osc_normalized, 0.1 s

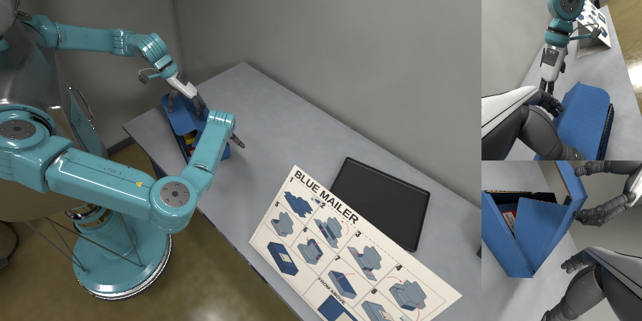R 570 -119 910, 50 -1 -86, 2 100 0, 96, tips 15 -10 124, 21 102 125, 4 104 126. L 435 -4 966, -18 -1 -98, -83 54 15, 78, tips 15 0 125, 21 -93 126, 4 -92 125. Base. Camera 287 -735 1622, 28 55 -79, 90 -43 1

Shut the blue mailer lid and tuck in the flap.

[0.023, 0.115, -0.049, 0.008, 0.111, -0.003, -1.00, 0.000, 0.000, 0.000, 0.000, 0.000, 0.000, 0.000, 0.000, 0.000, 0.000, 0.000, 0.000, 0.000, 0.000, 0.000, -0.61, 0.000, 0.000, 0.000, 0.000, 0.000, 0.000, 0.000, 0.000, 0.000, 0.000, 0.000, 0.000]
